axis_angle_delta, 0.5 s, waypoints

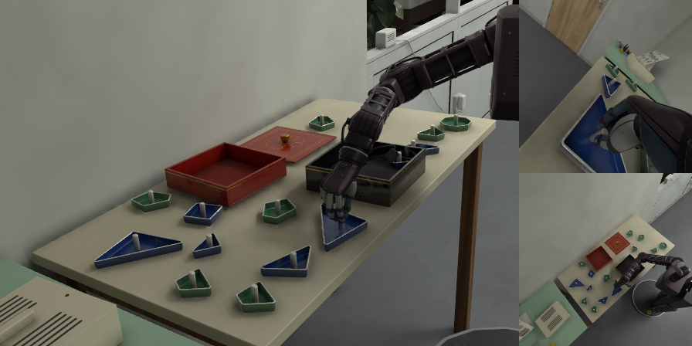R 396 261 35, 2 5 -100, 36 93 5, 5, tips 13 30 105, 20 47 106, 5 50 105, -8 34 55, -18 32 49. Base. Camera 28 1419 673, 40 -83 -40, -91 -40 -8

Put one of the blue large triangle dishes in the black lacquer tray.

position: 0.2 -0.5 2.5; gripper: 0.0; thumb: 0.1 1.0 -0.3; index: -0.1 -0.6 -0.2; middle: 0.0 -0.5 -0.2; ring: 0.0 0.0 -0.4; little: 0.1 0.0 -0.4
base: 0.0 0.0 0.0
